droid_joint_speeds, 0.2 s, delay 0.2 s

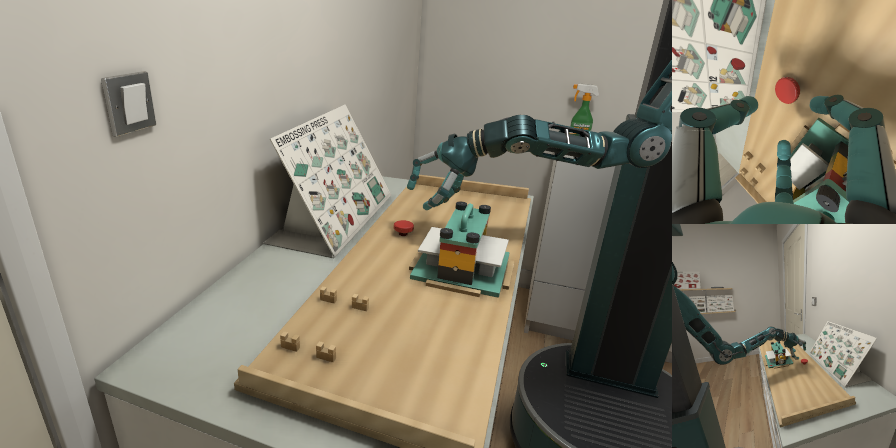R joints 65 18 85 -39 -40 -125, 271 -547 118, 16 -53 -83, 20 85 -50, 68, tips 0 -42 152, 37 21 152, -37 21 153. Torso joints 732. Base. Camera 1312 -329 528, -83 -36 -42, -39 92 -1

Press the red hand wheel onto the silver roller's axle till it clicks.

[0.03, 0.02, -0.40, -0.65, 0.68, 0.20, 0.54, 0.000, 0.000, 0.000, 0.000, 0.000, 0.000, 0.000, 0.000, 0.000, 0.000, 0.000, 0.000, 0.00]
